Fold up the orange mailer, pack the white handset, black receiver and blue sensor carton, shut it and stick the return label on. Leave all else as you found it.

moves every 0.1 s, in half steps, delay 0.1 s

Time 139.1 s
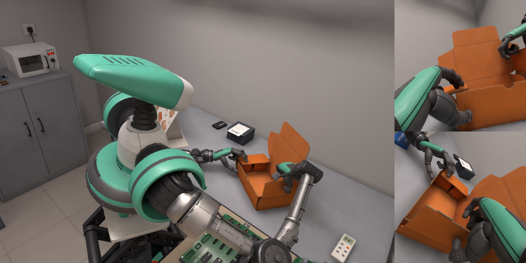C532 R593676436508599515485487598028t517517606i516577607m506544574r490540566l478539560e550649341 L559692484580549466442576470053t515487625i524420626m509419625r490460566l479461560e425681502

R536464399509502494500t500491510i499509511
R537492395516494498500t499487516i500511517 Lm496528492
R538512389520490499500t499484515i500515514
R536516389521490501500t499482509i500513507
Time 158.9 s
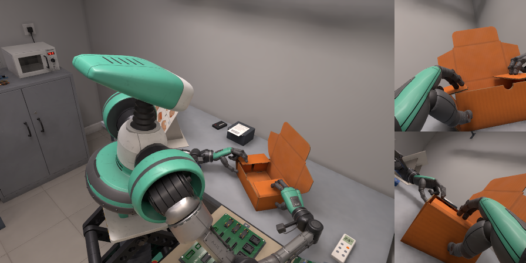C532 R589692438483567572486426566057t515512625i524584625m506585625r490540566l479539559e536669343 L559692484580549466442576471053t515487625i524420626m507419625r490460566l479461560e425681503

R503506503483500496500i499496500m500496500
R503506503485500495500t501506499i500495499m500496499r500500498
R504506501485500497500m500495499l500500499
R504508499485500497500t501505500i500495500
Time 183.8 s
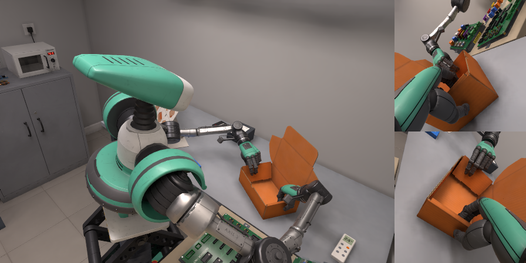C532 R595696426501600504471497596004t515539623i522557623m506558623r490543555l478542550e550649341 L572696478531587462483544588023t515474624i523435624m506438624r490459559l478459554e476667509

Lt502477493m500508498
Lt502476493i499505499r500499499
Lt502475492i499506499m500508497l500500499
Lt502474491
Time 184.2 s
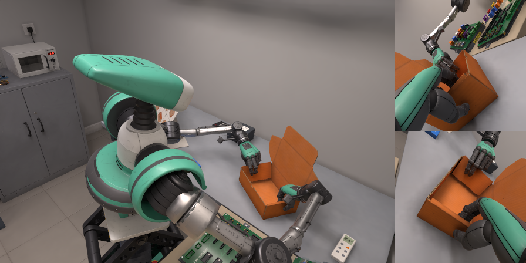C532 R595696426501600504471497596004t515539623i522557623m506558623r490543555l478542550e550649341 L572696478531587462483544588020t515473624i523437624m506439624r490458558l479459553e476667509

Lt502473490i499507498m500509496
Lt502472490m499509496r500500499
Lt502471490i499508498m499510496l500500499
Lt503471489i499508497r500499499
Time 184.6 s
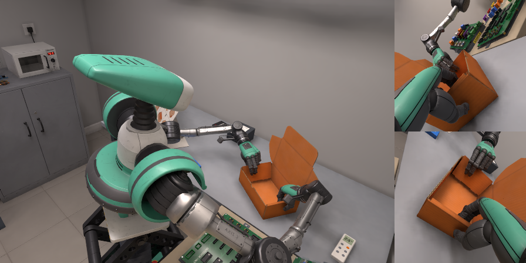C532 R595696426501600504471497596004t515539623i522557623m506558623r490543555l478542550e550649341 L572696478531587462483544588019t515472624i523437624m507439624r490458558l478459552e476667509

L506500492500500500500r500499499
L506502492506498501500t503470488
L508504492515498501500
L510506491521496501500
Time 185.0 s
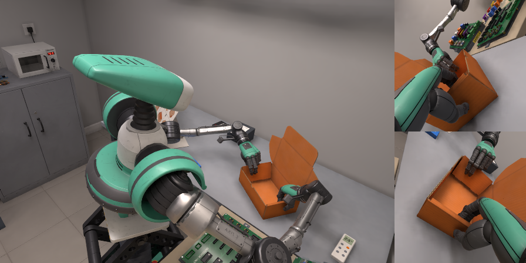C532 R595696426501600504471497596004t515539623i522557623m506558623r490543555l478542550e550649341 L572696478531588464482542589018t515472624i523438624m506439624r490457557l478459551e475667509

L510506491523496503500
L508504492521496503500
L508504492522496505500
L508504492520494506500
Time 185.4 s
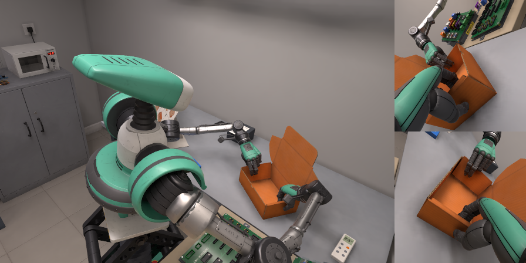C532 R595696426501600504471497596004t515539623i522557623m506558623r490543555l478542550e550649342 L573697478530593478479528594016t515471623i523439623m506441623r490457556l478459551e475665511

L508502492522494507500
L508500492527492508500t502472489i500504499m500506498r500500499
L508500492529492508500
L506500492520494506500
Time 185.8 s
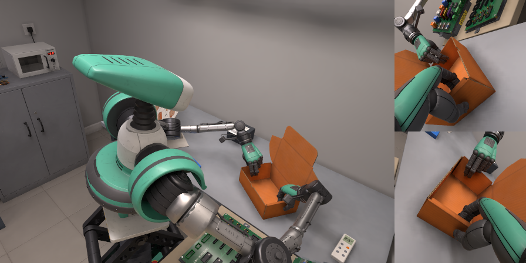C532 R595696426501600504471497596004t515539623i522557623m506558623r490543555l478542550e550649341 L573697478526596494475513596014t515470623i522441623m506442622r490457556l478459551e477663512

hold
hold
hold
Lt500486496i500501500m500503499
Lt500501500i500501500m500501500
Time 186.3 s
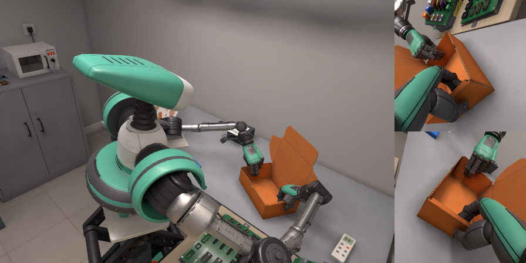C532 R595696426500600504471497596004t515539623i522557623m506558623r490543555l478542550e550649341 L573697478524597503472504596013t515469623i523441622m506442622r490457556l478459551e478662513

Li500499500m500499500
L505500497t500501499i500498500m500498500
Lt500499499m500497500
Li500498500
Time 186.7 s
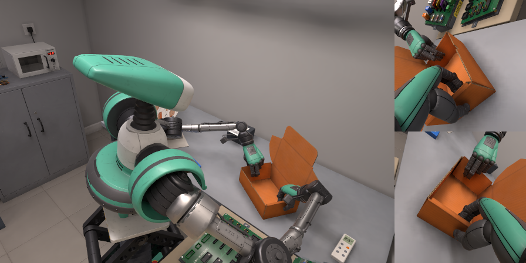C532 R595696426500600504471497596004t515539623i522557623m506558623r490543555l478542550e550649341 L573697477524597503472504596019t515474624i523440623m506441622r490457556l478459551e478662512

L502500501t500497499
L502498501t500496499
Lt500499501i501493503m500500503r500503510l501502508
L504498501t500494500i500496502m500498502
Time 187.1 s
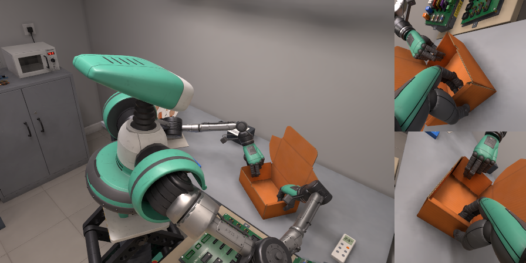C532 R595696426501600504471497596004t515539623i522557623m506558623r490543555l478542550e550649341 L573697477524597503472504596022t515475624i523437623m506439623r490457556l478459551e478662513

Lt501482496i500502500m500504499r500501506l501501505
Lt503471490i499511496m499510494r500499498l500499498
Lt503471489i499512496m499513493r500500497l501500497
Lt503471489i499510497m499513494r500500497l501499498
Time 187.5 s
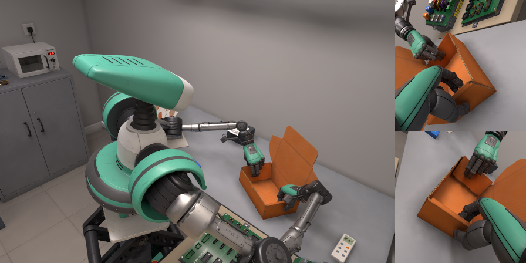C532 R595696426501600504471497596004t515539623i522557623m506558623r490543555l478542550e550649341 L573696478524597504472503596018t515471624i523437624m506440623r490459563l479460557e478661513

Lt503473490i499508498r500500497l501499498
hold
Lr500499497l500500498
Lr500499497l500500498
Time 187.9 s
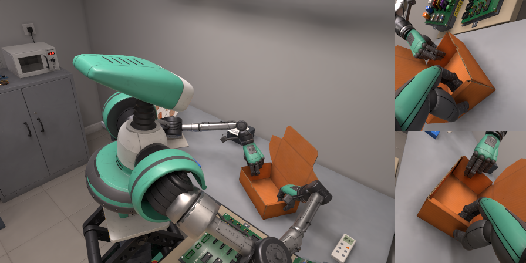C532 R595696426500600504471497596004t515539623i522557623m506558623r490543555l478542550e550649341 L573696478524597504472503596013t515469624i523440623m506442623r490459560l479459554e478661513

Ll500500498
hold
Lt502473489r499499499l500499499
L505502495
L505510495502500501500
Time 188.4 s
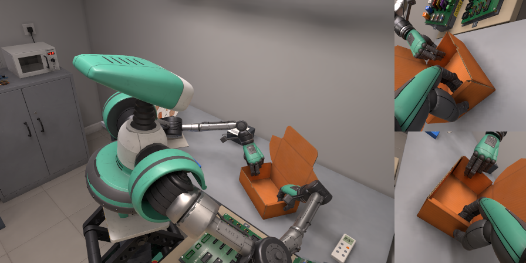C532 R595696426500600504471497596004t515539623i522557623m506558623r490543555l478542550e550649341 L573696478524597504472503596013t515469624i523440623m506442623r490458557l478459552e478661513

L504518493507500503500
L504522493511498504500
L504528493513496503500
L504530493512496506500
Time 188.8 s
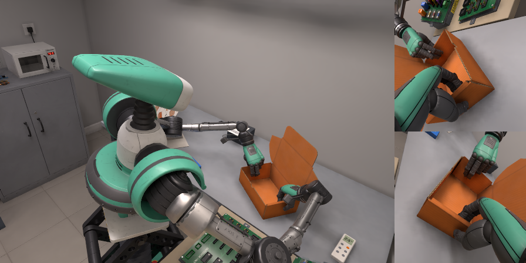C532 R595696426501600504471497596004t515539623i522557623m506558623r490543555l478542550e550649342 L573697478523597509471498596011t515468623i523441623m506443622r490458557l478458551e479661513

L504534493510498506500t504474489m500508497r500499499
hold
hold
L504522493
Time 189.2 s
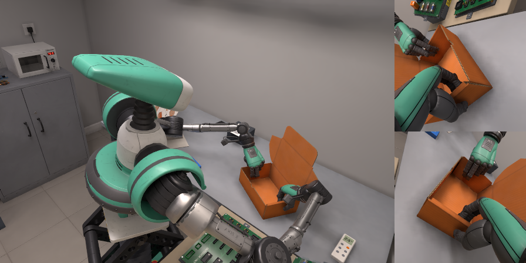C532 R595696426500600504471497596004t515539623i522557623m506558623r490543555l478542550e550649342 L573699478521596515469492595009t514468623i522444622m506445621r490457556l478458551e480660512

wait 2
L504514493t502486496i500502500m500503499
L504506493t500499500i500500501m500501500
L505500495494502501500t500501500i500499500m500499500
L503496497487504497500t500501500i500498500m500498500
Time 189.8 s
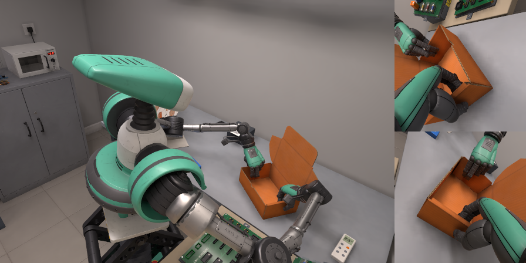C532 R595696426500600504471497596004t515539623i522557623m506558623r490543555l478542550e550650342 L573698478521597515469492595012t514471623i523443623m506445621r490457556l478458551e480660512

L502492501483504496500t500499499i500497499m500497500
L502490501483504496500t500498499i500498500m500497500
L502492501
L502498501496502499500
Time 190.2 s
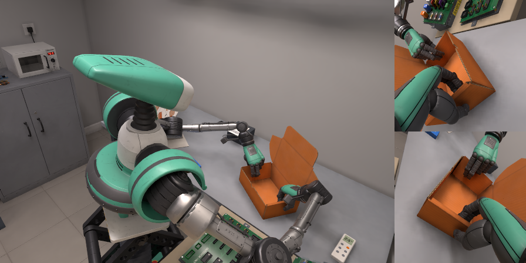C532 R595696426500600504471497596004t515539623i522557623m506558623r490543555l478542550e550649341 L573697477524597504472503596020t514475624i523439623m506441622r490457556l478458551e478661512

L502500501t500496499
Lt501499500i501493502m500496503r500503510l501503508
Lt501500501m500499504
hold
